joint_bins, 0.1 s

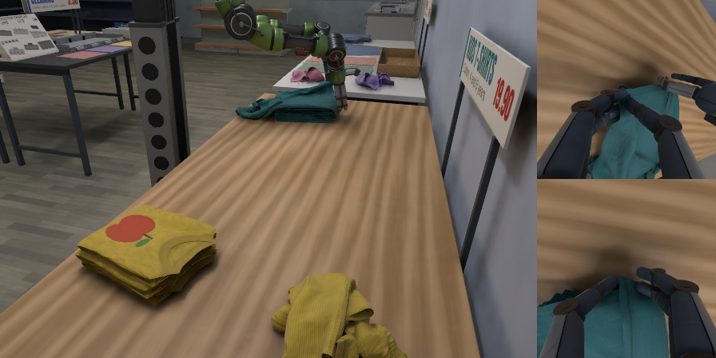R joints -13 18 64 37 -66 88, 601 -52 65, 21 -5 -98, -1 -100 5, 27, tips 0 -23 145, 12 22 146, -12 21 146. L joints 6 11 74 68 -86 72, 572 109 127, 23 -44 -87, -6 -90 44, 0, tips 0 4 145, 12 -7 147, -12 -10 145. Torso joints 777. Base. Camera 412 -1583 504, -5 89 -45, 100 6 0

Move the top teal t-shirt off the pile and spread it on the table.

126 128 128 122 129 132 56 128 128 128 128 128 128 128 128 128 128 128 128 128 128 128 0 128 128 128 128 128 128 128 128 128 128 128 128 128
